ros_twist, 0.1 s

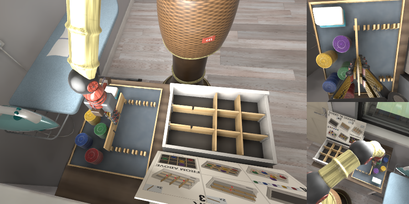R 441 -503 76, 0 0 -100, 39 92 0, 5. Camera 773 -332 728, -49 1 -87, 22 97 -11

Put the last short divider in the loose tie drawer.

twist: {linear: {x: 0.004, y: 0.013, z: 0.189}, angular: {x: 0.00, y: 0.00, z: 0.00}}
gripper: {position: 0.000}
